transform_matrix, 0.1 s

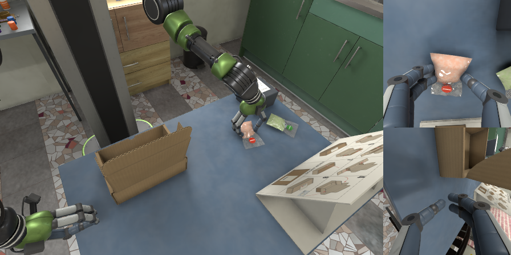R 586 -190 75, 4 78 -62, 0 62 79, 4, tips 0 -11 145, 12 10 146, -12 10 146. L 532 381 18, 13 -5 -99, 27 96 -1, 47, tips 0 35 145, 12 -33 146, -12 -26 146. Base. Camera 852 -83 640, -53 36 -77, 53 85 3
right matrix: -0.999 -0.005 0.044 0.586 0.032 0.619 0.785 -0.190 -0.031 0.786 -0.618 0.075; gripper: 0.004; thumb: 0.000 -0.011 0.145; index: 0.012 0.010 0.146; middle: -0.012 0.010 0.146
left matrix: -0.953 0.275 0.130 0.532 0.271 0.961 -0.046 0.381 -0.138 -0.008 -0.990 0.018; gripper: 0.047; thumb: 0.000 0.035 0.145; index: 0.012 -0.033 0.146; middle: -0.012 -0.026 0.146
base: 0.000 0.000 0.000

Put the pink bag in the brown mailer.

right matrix: -0.999 -0.004 0.044 0.586 0.032 0.620 0.784 -0.190 -0.031 0.785 -0.619 0.075; gripper: 0.005; thumb: 0.000 -0.012 0.145; index: 0.012 0.011 0.147
left matrix: -0.952 0.275 0.134 0.531 0.273 0.961 -0.036 0.383 -0.139 0.003 -0.990 0.021; gripper: 0.032; thumb: 0.000 0.031 0.145; index: 0.012 -0.025 0.146; middle: -0.012 -0.023 0.146
